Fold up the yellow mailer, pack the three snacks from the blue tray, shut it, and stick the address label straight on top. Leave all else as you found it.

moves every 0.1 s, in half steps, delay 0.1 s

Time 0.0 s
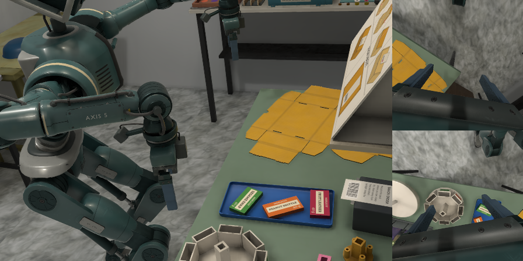C533 R471657436500600499497501600110e398597423 L516657611500600500497500600110e459613658

hold
B500501499
B500505495
B500510490
B501515484
B501520480
B501524476
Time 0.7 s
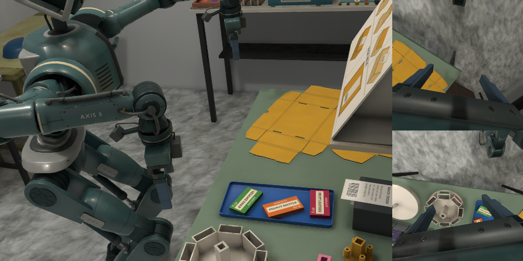C533 R468657438500600499500501600110e394597427 L518657611500600500500500600110e462613660

B502528472
B502530469
B502533466
B502534465
B502536464
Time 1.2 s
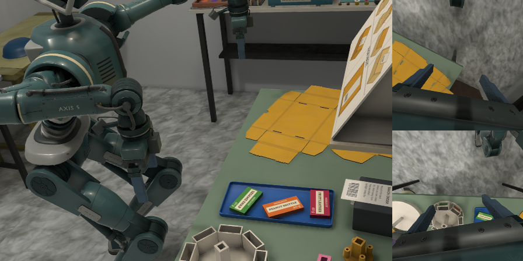C533 R455657446500600499511501599110e381597443 L524657612500600500511500599110e474613667

B503536464
B503536463
B502534464
B502532467
B502530469
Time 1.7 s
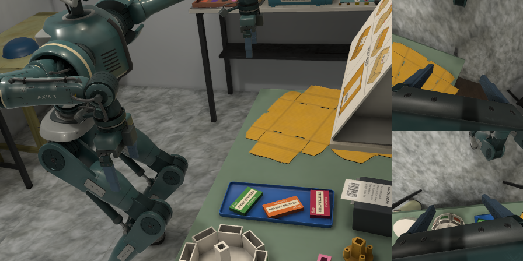C533 R441657457500600499525501597110e367597465 L533657612500600500525500597110e491613674

B502528472
B501524476
B501519480
B501515485
B500510490
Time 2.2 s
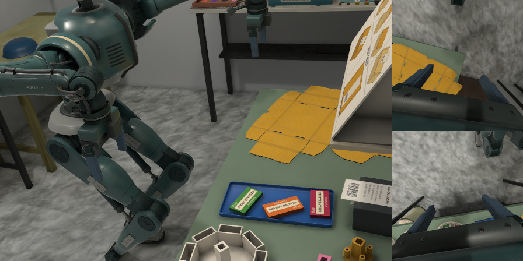C533 R432657467500600499534501594110e359597482 L539657611500600500535501594110e503613677

B500505495
hold
hold
hold
hold
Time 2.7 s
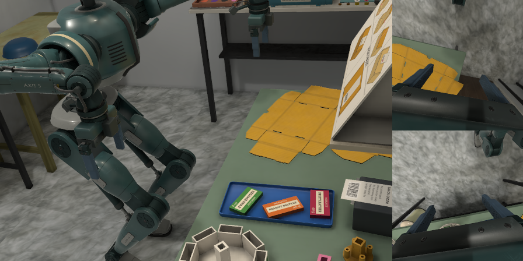C533 R430657469500600499536501593110e357597485 L540657611500600500536500593110e506613678

hold
R503502499
R507504495497498496500
R516508488495494493500
R523512483492492489500
R533516477493490484500
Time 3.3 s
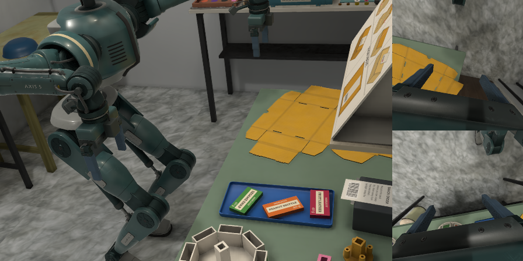C533 R432658467502600498534501594110e358598485 L540657611500600500536500593110e506613678

R541518475490486481500
R549520470485482478500
R559520469481480476500
R567518466481478473500
R576516467478474469500e512546484
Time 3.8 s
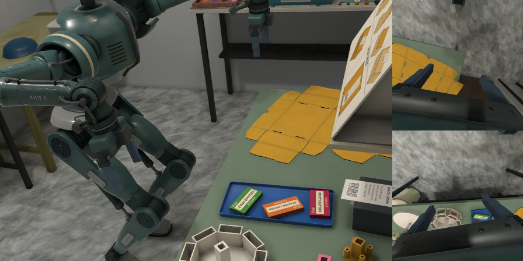C533 R444663460522597488521508597110e359604482 L540657611500600500536500593110e506613678

R584512469473470466500e513548485
R593506474469466465500e518546485
R601500483464462462500e522548485
R607494493460460461500
R609486506458458460500
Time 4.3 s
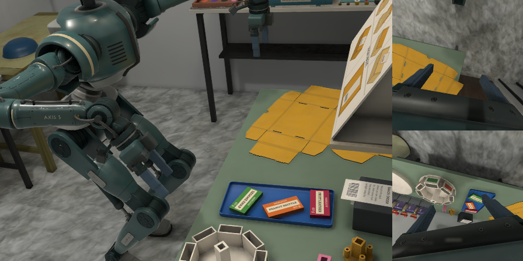C533 R468666452556579476497531595110e364618477 L540657611500600500536500593110e506613678

R611478523453454457500
R613468540448450455500e540556490
R613460556441448453500e545556493
R608452570431448455500e558556496
R596454579427450459500e563550498
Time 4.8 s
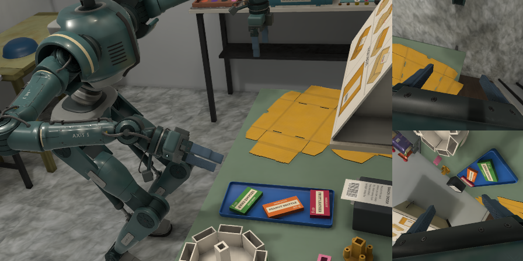C533 R496660458588543480481570568110e375634475 L540657611500600500536500593110e506613678

R590452585421454460500e568544501
R585454594416458462500
R577462608415458464500
R569468621412458465500
R561474637409456463500
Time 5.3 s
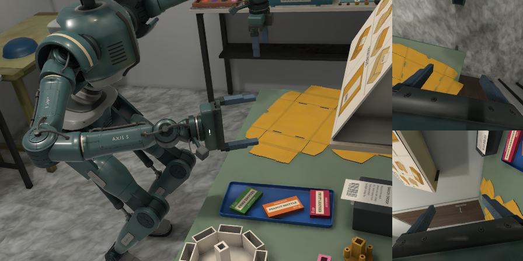C533 R523648485599500513501599486110e395644475 L540657611500600500536500593110e506613678

R550486647407454462500e586508518
R539500651407454462500e584500522
R531514650405452461500e587486526
R519526641404450462500e581476527
R511540628404450462500e577468530
